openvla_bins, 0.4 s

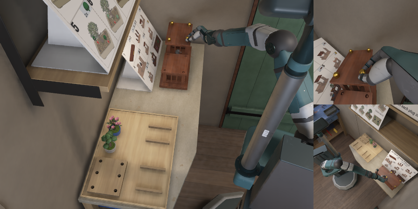R 162 -340 1484, -72 22 66, 33 -72 60, 4, tips 15 34 124, 16 62 125, 7 45 62. Base. Camera 2010, 0 -63 -77

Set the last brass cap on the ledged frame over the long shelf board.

128 129 129 130 128 128 0 128 128 128 128 128 128 128 128 128 128 128 128
